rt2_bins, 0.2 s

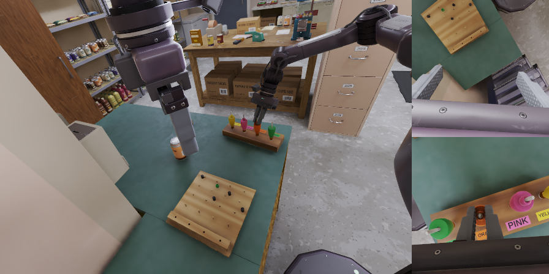R 472 -440 133, 23 44 -87, 88 -47 0, 13. L 505 86 513, 0 0 -100, -71 71 0, 110. Base. Camera 348 277 677, 38 -66 -64, -91 -37 -17

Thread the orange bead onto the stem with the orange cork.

0 128 129 127 128 128 128 199 128 128 128 128 128 128 0 128 128 128
